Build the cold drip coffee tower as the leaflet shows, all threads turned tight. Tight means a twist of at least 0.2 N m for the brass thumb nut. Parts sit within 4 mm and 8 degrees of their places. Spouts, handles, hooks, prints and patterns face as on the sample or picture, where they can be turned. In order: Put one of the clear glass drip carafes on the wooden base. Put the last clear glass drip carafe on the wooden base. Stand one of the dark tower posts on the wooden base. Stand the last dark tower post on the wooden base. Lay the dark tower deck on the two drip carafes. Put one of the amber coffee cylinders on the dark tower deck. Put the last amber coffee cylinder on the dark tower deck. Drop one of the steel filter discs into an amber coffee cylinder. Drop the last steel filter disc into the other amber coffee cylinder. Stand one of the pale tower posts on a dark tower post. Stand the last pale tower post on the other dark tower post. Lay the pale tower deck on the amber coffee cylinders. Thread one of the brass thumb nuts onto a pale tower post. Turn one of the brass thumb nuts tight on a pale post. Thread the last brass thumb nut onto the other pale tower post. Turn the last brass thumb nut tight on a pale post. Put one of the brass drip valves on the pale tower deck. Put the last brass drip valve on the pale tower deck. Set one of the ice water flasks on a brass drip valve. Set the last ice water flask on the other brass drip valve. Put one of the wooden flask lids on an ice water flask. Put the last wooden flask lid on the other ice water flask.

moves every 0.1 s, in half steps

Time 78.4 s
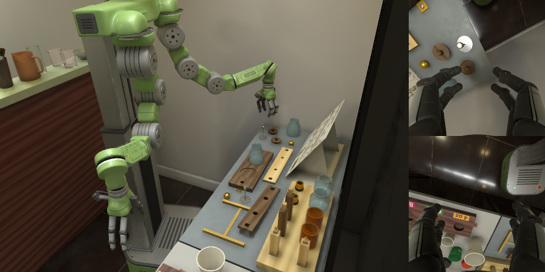C530 R431681422500600500519500598126t518426647i518574647m482574647r482426647e441640495 L582694637500600500448500585057t518536647i518464647m482464647r482537647e509637615

B508497500
L498500500 B520493499
B533490499
B541488498
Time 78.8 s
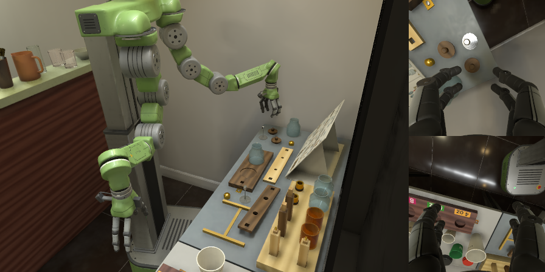C530 R437681419501600500520500598126t518426647i518574647m482574647r482426647e448640491 L588693634501600500448501585057t518536647i518464647m482464647r482537647e516637611

B544486498
B541487499
B532490499
B519494499
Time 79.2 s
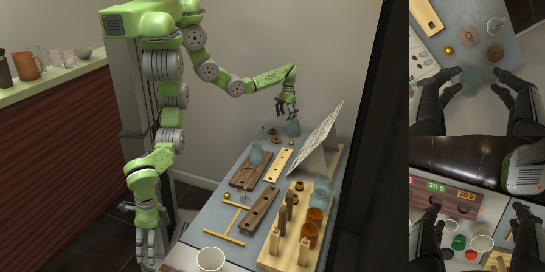C530 R455682408499600500520500598126t518426647i518574647m482574647r482426647e464640482 L607695623499600500449499586057t518536647i518464647m482464647r482537647e532637602

hold
hold
hold
hold
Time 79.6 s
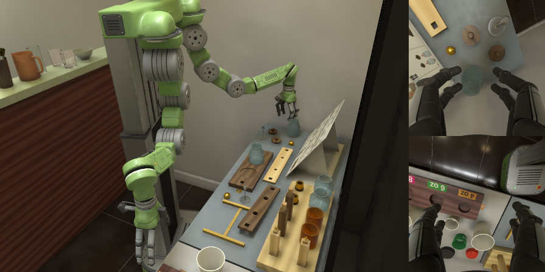C530 R454681409500600500520500598126t518426647i518574647m482574647r482426647e465640482 L606694623501600500449500586057t518536647i518464647m482464647r482537647e533638601

hold
hold
hold
hold
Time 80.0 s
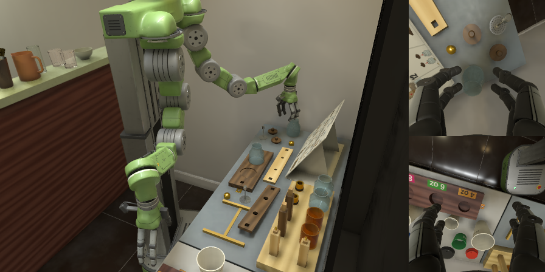C530 R455682408500600500520500598126t518426647i518574647m482574647r482426647e465640481 L608694622500600500449500586057t518536647i518464647m482464647r482537647e533637601

hold
hold
L518502506
L538508511
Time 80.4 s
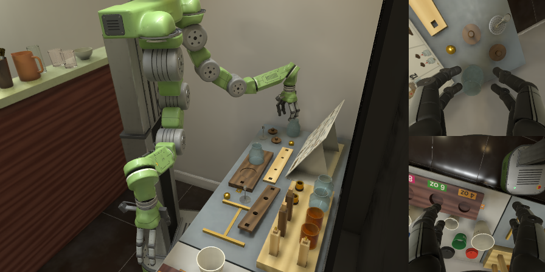C530 R455681408500600500520500598126t518426647i518574647m482574647r482426647e465640481 L608694623500600500449500586057t518536647i518464647m482464647r482537647e535636602

L548508515
L544508515
L532504511
L518500506
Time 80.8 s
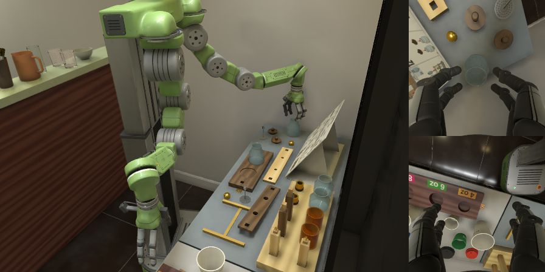C530 R455681408500600500520500598126t518426647i518574647m482574647r482426647e465640481 L618697626499600500449500586057t518536647i518464647m482464647r482537647e544630605

L508498504
hold
hold
hold
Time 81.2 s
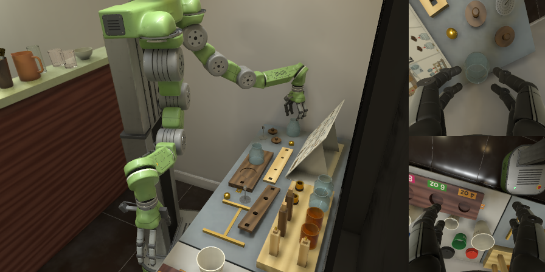C530 R455681408500600500520500598126t518426647i518574647m482574647r482426647e465640481 L619697626500600500449500586057t518536647i518464647m482464647r482537647e545629605

L496516502
L496534502
L496538502
L496530500
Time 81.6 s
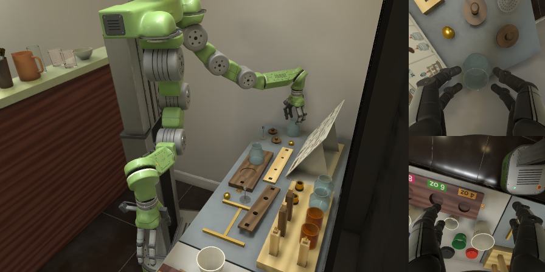C530 R455681408500600500520500598126t518426647i518574647m482574647r482426647e465640481 L619703627500600500449500586057t518536647i518464647m482464647r482537647e545629605

L498516500
hold
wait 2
Lt500495500i500505500m500505500r500495500
hold
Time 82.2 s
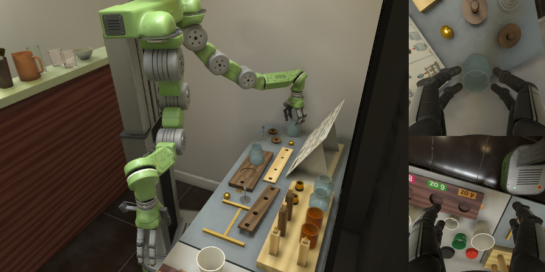C530 R455681408500600500520500598126t518426647i518574647m482574647r482426647e465640481 L619705626500600500449500586057t518536647i518464647m482464647r482536647e546629605

Lt500495500i500505500m500505500r500495500
Lt500495500i500505500m500505500r500495500
Lt500495500i500505500m500505500r500495500
Lt500495500i500505500m500505500r500495500
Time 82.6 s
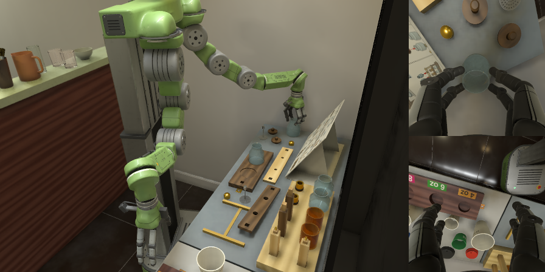C530 R455681408500600500520500598126t518426647i518574647m482574647r482426647e465640481 L619705627500600500449500586042t518528647i518470647m482471647r482530647e546629605

Lt500495500i500505500m500505500r500495500
Lt500495500i500505500m500505500r500495500
Lt500495500i500505500m500505500r500495500
Lt500497499i500505499m500505499r500495499
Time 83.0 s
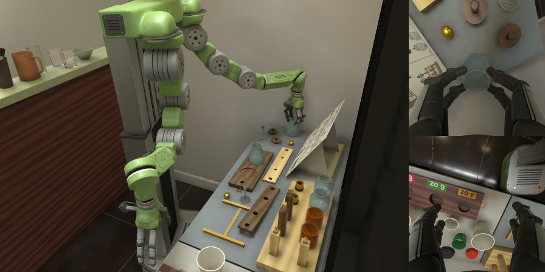C530 R455681408500600500520500598126t518426647i518574647m482574647r482426647e465640481 L619705627500600500449500586034t518524647i518474647m482474647r482526647e546629605

Lt500490496i500515495m500515495r500486495
Lt500484494i500523491m500524491r500477491
Lt500483493i500525490m500526490r500475490
Lt500484494i500524491r500476491
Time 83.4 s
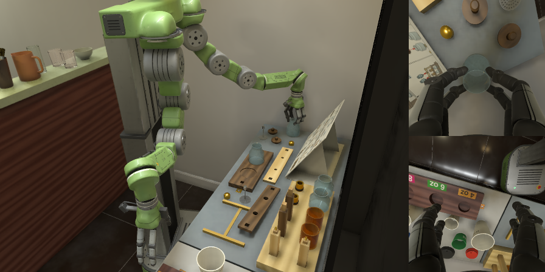C530 R455681408500600500520500598126t518426647i518574647m482574647r482426647e465640481 L619705627500600500449500586030t519522646i518477646m482476646r482524646e546629605

Lm500524491
hold
hold
L498476500
L494454498
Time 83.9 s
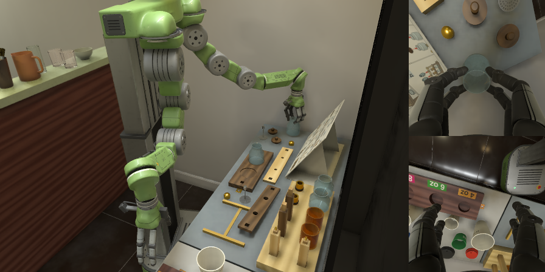C530 R455681408500600500520500598126t518426647i518574647m482574647r482426647e465640481 L619702627500600500449500586029t519522646i518477646m482476646r482524646e545629605

L482452482
L467462461
L449466441
L438466426
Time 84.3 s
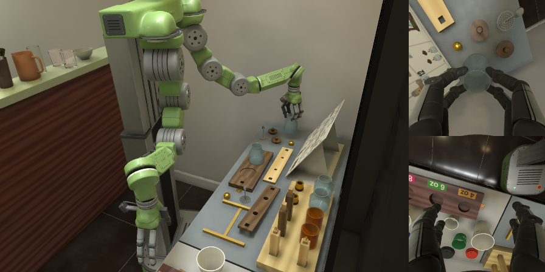C530 R455681408500600500520500598126t518426647i518574647m482574647r482426647e465640481 L611693617501600500449500586029t519522646i518477646m482476646r482524646e537635600

L432466420
L430466418
L430468418
L430468418
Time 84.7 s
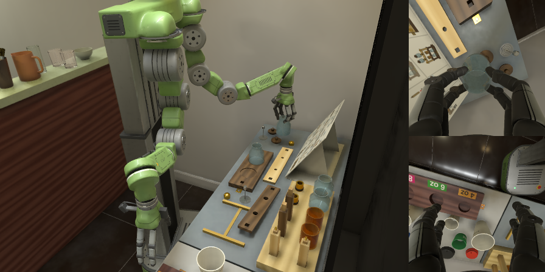C530 R455681408500600500520500598126t518426647i518574647m482574647r482426647e465640481 L596686600501600501449500586029t519522646i518477646m482476646r482524646e522642592

L432468418
L430468418
L430468418
L430468418
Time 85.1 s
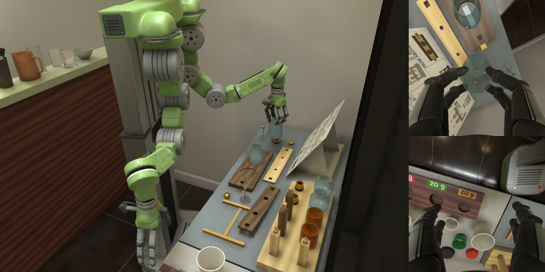C530 R455681408500600500520500598126t518426647i518574647m482574647r482426647e465640481 L581679582501600501449500586029t519522646i518477646m482476646r482524646e510643587

L430470418
L430472420
L430478418
L428486416
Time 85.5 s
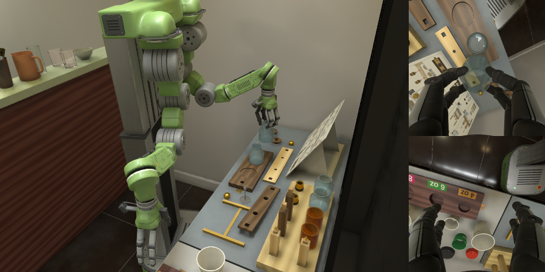C530 R455682408500600500520500598126t518426647i518574647m482574647r482426647e465640481 L566674564501600501448500586029t519522646i518477646m482476646r482524646e499640585

L428492416
L428496416
L430508420
L436526426
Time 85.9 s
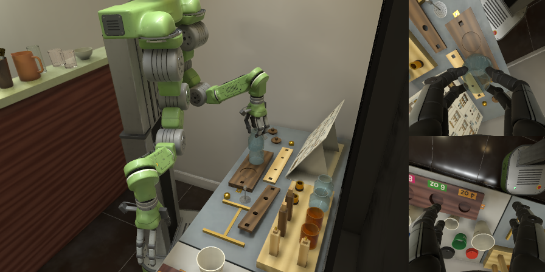C530 R455682408500600500520500598126t518426647i518574647m482574647r482426647e465640481 L553673548501600501448500586029t519522646i518477646m482476646r482524646e491639585

L446552437i501523492m501524491r501477492
L455576449
L467580463
L479570475i501523492m501524491r501477492
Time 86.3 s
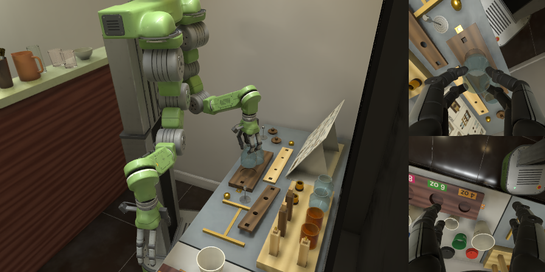C530 R455682408500600500520500598126t518426647i518574647m482574647r482426647e465640481 L543689536500600501449499586029t519522646i518477646m482476646r482524646e489650586

L490552488i501523492m501524491r501477492
L496532498i501523492m501524491r501477492
L498512502i501523492m501524491r501477492
L500502502t499485494i501523491m501524490r501477491
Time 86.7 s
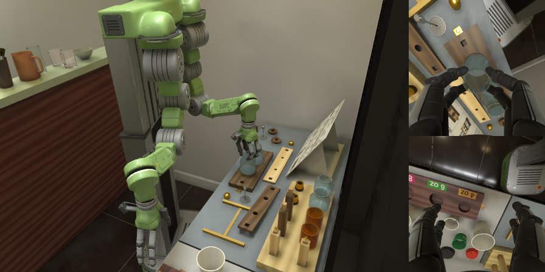C530 R455682408500600500520500598126t518426647i518574647m482574647r482426647e465640481 L542695535500600500449500586029t519522646i518477646m482476646r482524646e488652587

Li501523491m501524490r501477491
Li501523492m501524491r501477492
Li501523492m501524491r501477492
Li502523492m502524491r502477492
Li502523492m502524491r502477492
L500500504i502523491m502524491r502477491
Li502523491m502524491r502477491
Li502523491m502524491r502477491
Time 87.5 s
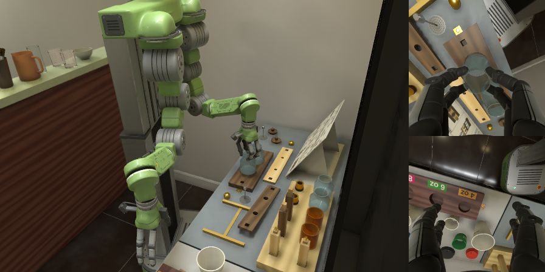C530 R455682408500600500520500598126t518426647i518574647m482574647r482426647e465640481 L542696535500600500449500586029t519522646i518477646m482476646r482524646e488653587

Li502523492m502524491r502477492
Li502523492m502524491r502477492
L500500502i502523491m502524491r502477491
L500506502i502523491m502524491r502477491
L500510502i502523491m502524491r502477491
L500510500i502523491m502524491r502477491
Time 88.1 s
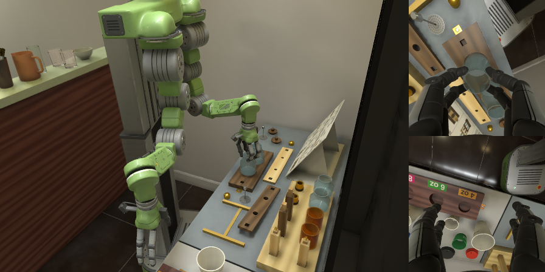C530 R455682408500600500520500598126t518426647i518574647m482574647r482426647e465640481 L542697535500600500449500586029t519522646i518477646m482476646r482524646e488653587

L500508500i502523491m502524491r502477491
L500508502i502523491m502524491r502477491
L500508502i502523491m502524491r502477491
L500508502i502523491m502524491r502477491
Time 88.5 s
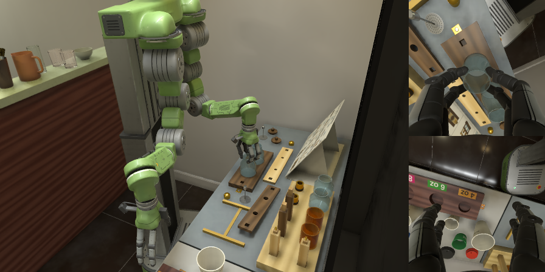C530 R455682408500600500520500598126t518426647i518574647m482574647r482426647e465640481 L542699535500600500449500586029t519522646i518477646m482476646r482524646e488653587

L500508502i502523491m502524491r502477491
L500506502i502523491m502524491r502477491
Li502523491m502524491r502477491
L498500502i502523492m502524491r502477492
Li502523492m502524491r502477492
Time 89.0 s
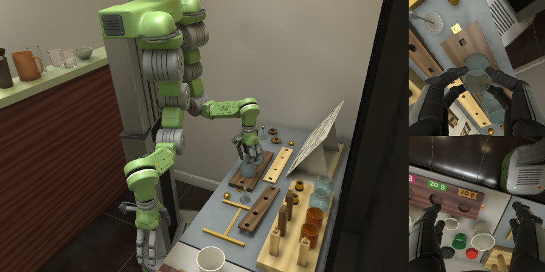C530 R455682408500600500520500598126t518426647i518574647m482574647r482426647e465640481 L542701535500600500449500586029t519522646i518477646m482476646r482524646e488653587

Li502523492m502524491r502477492
Lt499491497i501513496m501514496r501487496
Lt500499500i500501500m500501500r500499500
Lt500501500i500499500m500499500r500501500
L500500500t500501500i500499500m500499500r500501500
Lt500502500i500499500m500499500r500501500
L500500502t500502500i500498500m500498500r500502500
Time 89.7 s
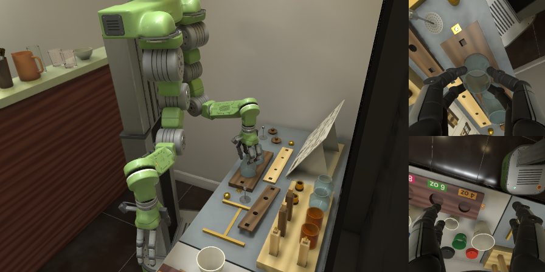C530 R455682408500600500520500598126t518426647i518574647m482574647r482426647e465640481 L542700535500600500449500586034t519525646i518475646m482474646r482526646e488653587

Lt500508500i500492500m500492500r500508500
Lt500508500i500490500m500491500r500508500
Li500493500m500494500r500505500
Li500498500m500498500
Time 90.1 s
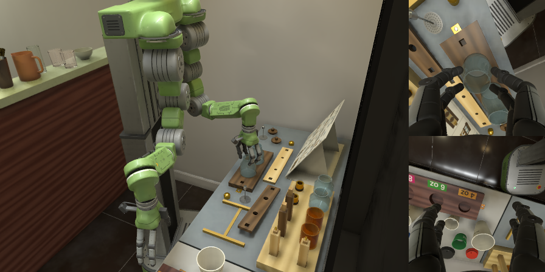C530 R455682408500600500520500598126t518426647i518574647m482574647r482426647e465640481 L542701535500600500449500586051t519533646i518466646m482466646r482533646e488653587

R506498502t500503500i500497500m500497500r500503500 L500494502
R526496499500498500500t500509500i500491500m500491500r500509500 L500474500
R552496497500494500500t500512500i500488500m500488500r500512500 L500456502
R580494498500492500500t500510500i500489500m500489500r500511500 L502456510
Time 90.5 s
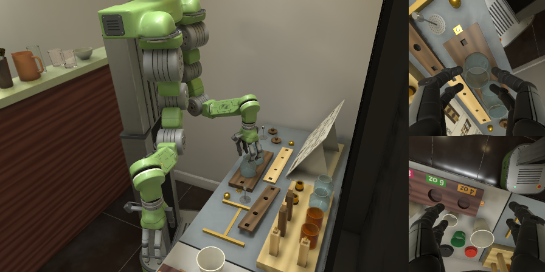C530 R459681408500600500519500598119t518433647i518567647m482567647r482433647e466640481 L542697535500600500449500586051t519534646i518466646m482466646r482533646e488653586

R600492503500490500500t500507500i500489500m500489500r500511500 L507466524
R606490507500488498500t500505500i500489500m500489500r500511500 L517482550
R608490509500488498500t500505500i500489500m500489500r500511500e514494496 L524498577
R608490515500490498500t500506500i500489500m500489500r500511500e516490494 L528504593e486498512
